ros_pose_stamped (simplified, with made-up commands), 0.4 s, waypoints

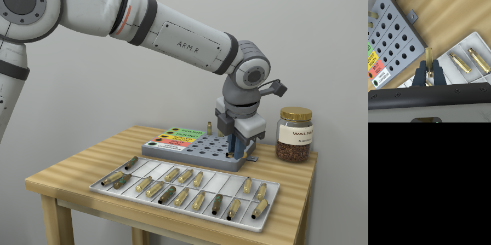R 632 86 73, 21 37 -90, 8 -93 -36, 12. Camera 208 -501 355, 43 86 -29, 89 -45 0
pose: {position: {x: 0.6321, y: 0.0860, z: 0.0728}, orientation: {x: -0.976, y: -0.018, z: -0.111, w: 0.189}}
gripper: {position: 0.0123}

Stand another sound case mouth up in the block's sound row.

pose: {position: {x: 0.6705, y: 0.1196, z: 0.0849}, orientation: {x: -0.950, y: 0.168, z: -0.008, w: 0.261}}
gripper: {position: 0.0093}
